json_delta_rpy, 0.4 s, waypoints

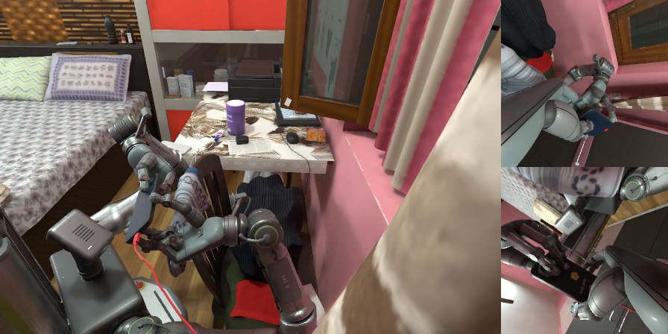R 187 -282 1014, -60 47 64, -55 33 -76, 79, tips 18 15 148, 28 113 149, 7 112 149, -12 51 67, -26 50 61. L 223 -214 1013, -58 -81 7, -58 46 67, 4, tips 19 -44 148, 27 -66 149, 6 -66 149, -15 -64 144, -32 -61 129. Camera 72 -736 1400, 55 63 -55, 75 -66 0

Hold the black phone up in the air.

{"right": {"position": {"x": 0.4, "y": 0.2, "z": 0.1}, "rotation": {"roll": -0.1, "pitch": 0.0, "yaw": 0.0}, "grip": 0.94, "thumb": {"thumb_x": -0.1, "thumb_y": -18.3, "thumb_z": 0.0}, "index": {"index_x": 0.0, "index_y": 8.8, "index_z": 0.0}, "middle": {"middle_x": 0.0, "middle_y": 10.3, "middle_z": 0.0}, "ring": {"ring_x": 0.1, "ring_y": -2.8, "ring_z": 9.2}, "little": {"little_x": 0.6, "little_y": -2.9, "little_z": 6.9}}, "left": {"position": {"x": 0.0, "y": 0.2, "z": 0.5}, "rotation": {"roll": -0.4, "pitch": 0.2, "yaw": -0.5}, "grip": 0.00, "thumb": {"thumb_x": 2.5, "thumb_y": -36.5, "thumb_z": -17.6}, "index": {"index_x": -3.2, "index_y": 19.4, "index_z": -8.8}, "middle": {"middle_x": 0.2, "middle_y": 11.4, "middle_z": -5.4}, "ring": {"ring_x": 0.0, "ring_y": 2.7, "ring_z": -0.9}, "little": {"little_x": 0.2, "little_y": 0.1, "little_z": -0.1}}}
